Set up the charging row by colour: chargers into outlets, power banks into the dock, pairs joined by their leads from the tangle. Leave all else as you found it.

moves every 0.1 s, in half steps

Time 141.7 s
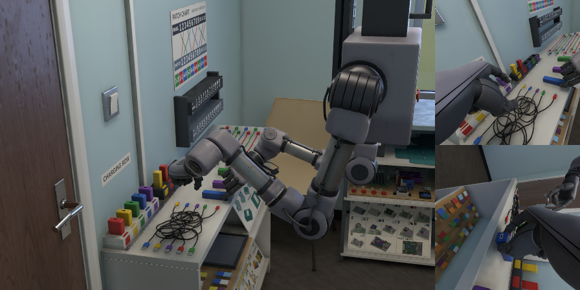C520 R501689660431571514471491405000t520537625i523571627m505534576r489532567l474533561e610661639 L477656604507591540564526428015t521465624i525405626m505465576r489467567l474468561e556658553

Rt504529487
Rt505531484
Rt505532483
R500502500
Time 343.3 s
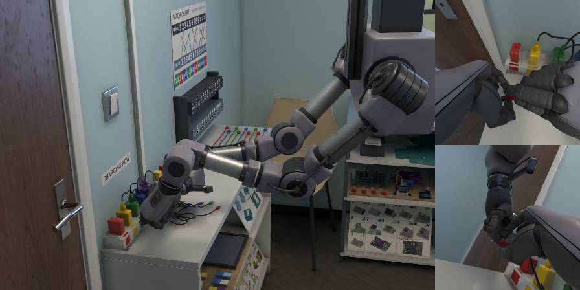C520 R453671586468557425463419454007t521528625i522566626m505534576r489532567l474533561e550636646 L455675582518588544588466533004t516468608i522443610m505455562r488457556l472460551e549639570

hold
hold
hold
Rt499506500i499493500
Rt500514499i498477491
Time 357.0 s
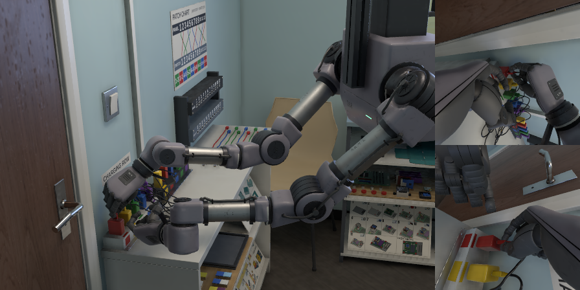C520 R422669588455587523444493417000t516540624i521555622m505534576r489532567l474533561e534631609 L445663579488481597580439498013t515473608i523434609m505457574r489460566l473462560e552638538

R507526503
hold
hold
R504518502
R503510501
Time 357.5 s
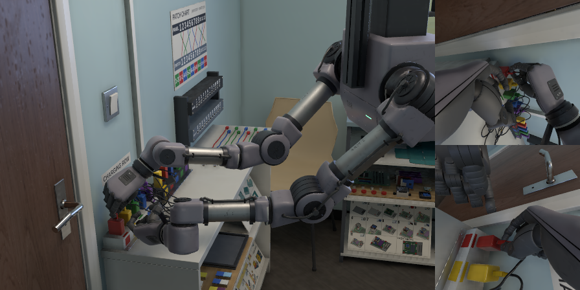C520 R422669588456587523444493417000t515541624i521555622m505534576r489532567l474533561e534631609 L445663579488481597580439498013t515473608i523434609m505457574r489460566l473462560e552638538

R500504500500500500500
R498498501
R498496501
R497494499
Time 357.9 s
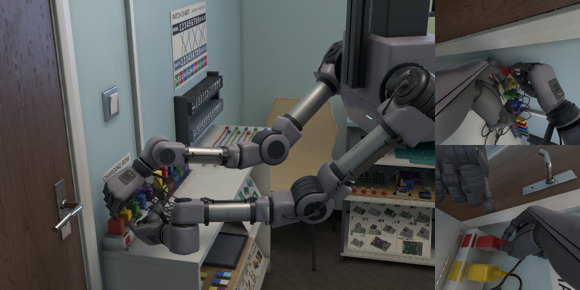C520 R422669588456587523444494417000t516540624i521556622m505534576r489532567l474533561e533631609 L446663579488481597579439498013t515473608i523434609m505457574r489460566l473462560e552639538

R497494499
R497494499
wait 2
Rt510485500i500505498
Rt516475498i501511499
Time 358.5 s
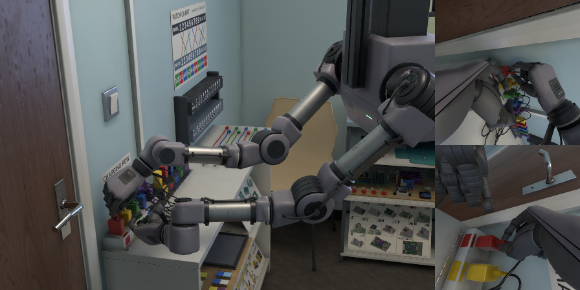C520 R421668588455586523444493417000t521535624i521557621m505534576r489532567l474533561e533630609 L446663579488481597579439498013t515473608i523434609m505457574r489460566l473462560e552638538

Rt520478496i501511499
Rt506484498i501514501
Rt493502502i500504503
Rt488509503i500498503
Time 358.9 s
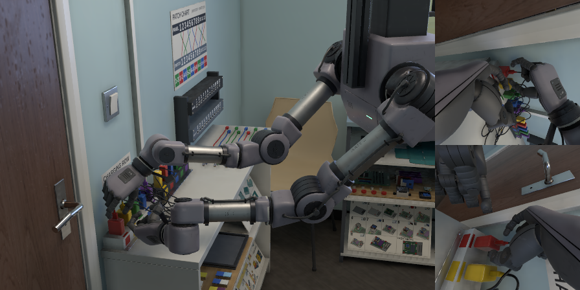C520 R421668588455587523444493417018t528519623i523570623m505534576r489532567l474533561e533630609 L446663579488481597579439498013t515473608i523434609m505457574r489460566l473462560e552638538

Rt491511502
Rt495507501i500497501
Ri500499501
hold
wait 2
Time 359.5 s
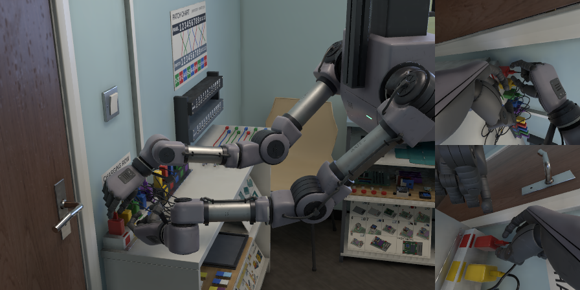C520 R421668588455587523444493417007t521528625i522566625m505534576r489532567l474533561e533630609 L445663579488481597579439498013t515473608i523434609m505457574r489460566l473462560e552638538

R505490497
R511478495
R516468492
R520464490
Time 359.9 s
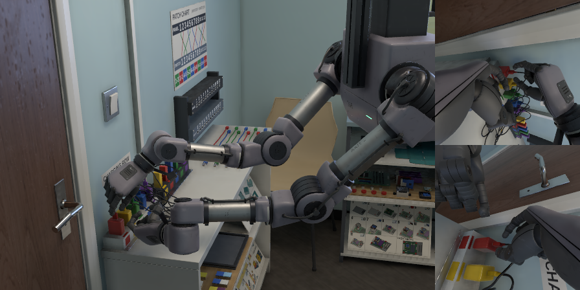C520 R423664587455587523444493417007t521528625i522566625m505534576r489532567l474533561e535631608 L445663579488481597579439498013t515473608i523434609m505457574r489460566l473462560e552638538

R517464489
R514472491
R507486496
hold
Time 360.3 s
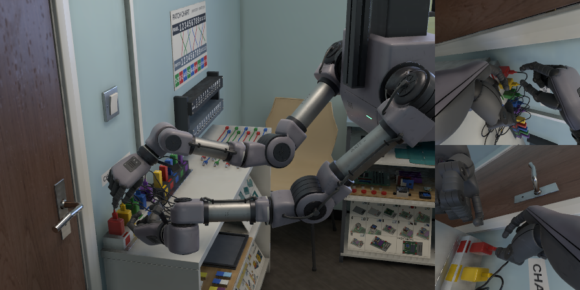C520 R426658585455587523444493417007t521528625i522566625m505534576r489532567l474533561e537632606 L445663579488481597579439498013t515473608i523434609m505457574r489460566l473462560e552638538

hold
R504490500
R507482500
R507486500
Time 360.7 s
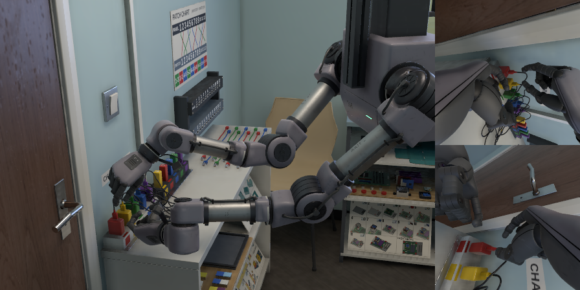C520 R427656585455587523444493417007t521528625i522566625m505534576r489532567l474533561e537632605 L445663579488481597579439498013t515473608i523434609m505457574r489460566l473462560e552638538

hold
hold
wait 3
R499498498
hold
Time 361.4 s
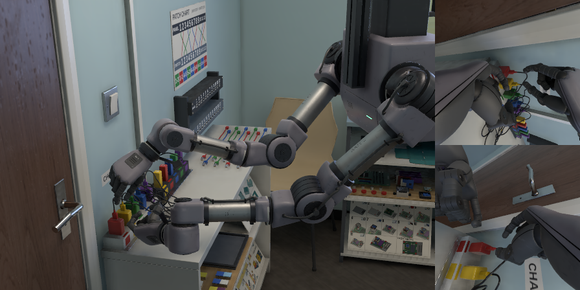C520 R427656585455587523444493417007t521528625i522566625m505534576r489532567l474533561e537632605 L445663579488481597579439498013t515473608i523434609m505457574r489460566l473462560e552638538

hold
hold
Lt507488507i499511503m500508501r501507501l501505501
hold
Lt506492506i499511502m500507502
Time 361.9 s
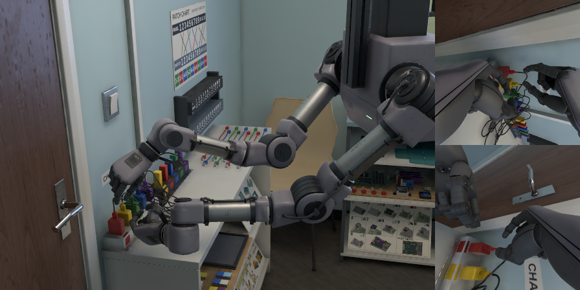C520 R427656585455587523444493417007t521528625i522566625m505534576r489532567l474533561e537632605 L445663579488481597579439498000t521463615i522443612m505464575r489467567l474467561e552638538

Lt502499505i500505503
Lt500503505i500502504
Lt500503504i500499504
Lt499504504i500496505
Lt499504503i500495505
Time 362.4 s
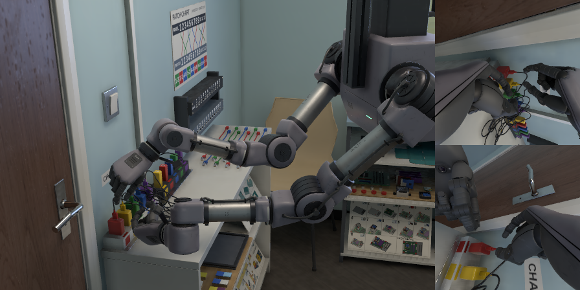C520 R427656585455587523444493417007t521528625i522566625m505534576r489532567l474533561e537632605 L445663579488481597579439498000t522466621i521444618m505466576r489467567l474467561e552638538

Lt499504503i500494505
Lt500504502i501494504
Li501493504
hold
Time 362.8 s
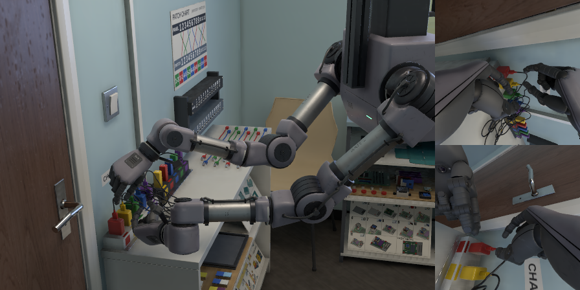C520 R427656585455587523444493417007t521528625i522566625m505534576r489532567l474533561e537632605 L445663579488481597579439498006t521471624i522436624m505466576r489467567l474467561e552638538

Li500498501
Rt500496501i501506502m500501500
Rt498484502i502518503m500503499r500502500
Rt496470501i503530501m500506499r500504500l500501499
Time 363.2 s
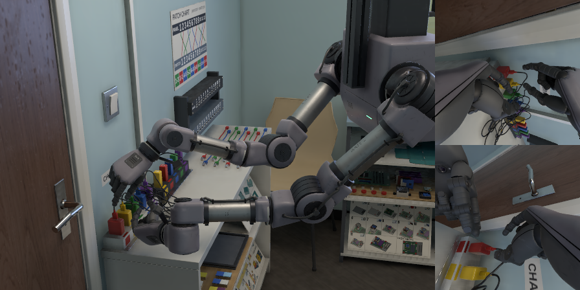C520 R427656585455587523444493417025t520518627i523579628m505536575r489534567l474533561e537632605 L445663579488481597579439498007t521472624i522434625m505466576r489467567l474467561e552638538

Rt495467497i503530497m500506500r499506499l499503499
Rt496476496i502520497m500505501r499506499l499504499
Rm500504499
hold
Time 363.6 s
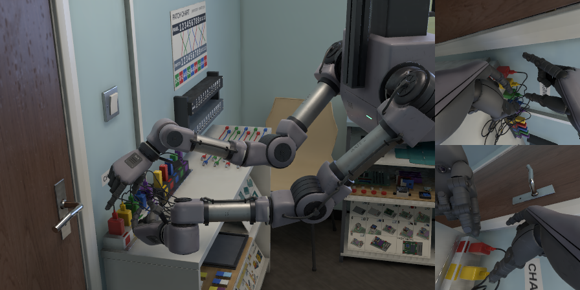C520 R427656585455587523444493417070t515489623i526605625m505543575r489540566l473537559e537632605 L445663579488481597579439498007t521472624i522434625m505466576r489467567l474467561e552638538

Rl500501500
hold
B500505494
B499513485
B499523473
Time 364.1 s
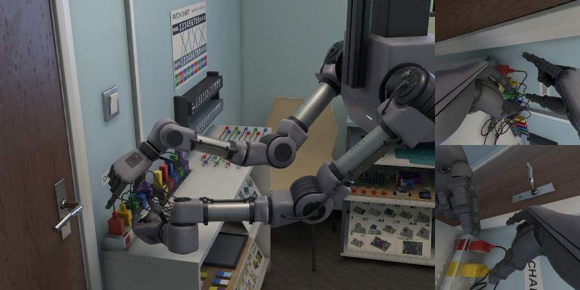C520 R428656587456587524443493418071t515488623i526605625m505543574r489540566l473538559e538632604 L446663580490480598579439496007t521472624i522434625m505466576r489467567l474467561e551638537

B499532463
B499541453
B499549443
B499554436
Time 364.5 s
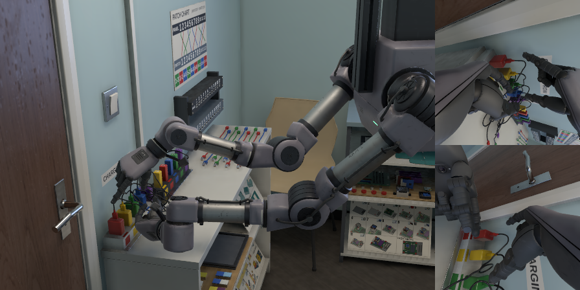C520 R432656594459587529433493426071t515488623i526605625m505543574r489540566l473538559e544632597 L449663586503480598578439486007t521472624i522434625m505466576r489467567l474467561e548638529

B500559430
B500564424
B500568420
B500571418
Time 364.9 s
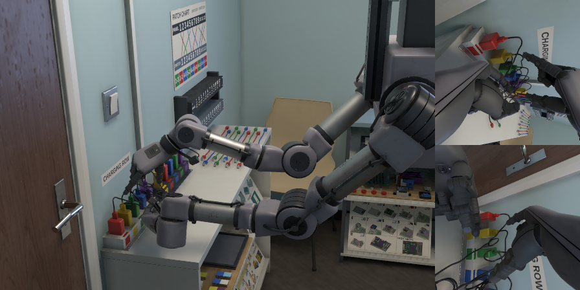C520 R441656607467587537418493443071t515488623i526605625m505543574r489540566l473538559e551632586 L456663595524480595573439469007t521472624i522434625m505466576r489467567l474467561e540638518

B500570418
B501569419
B501566422
B500563426
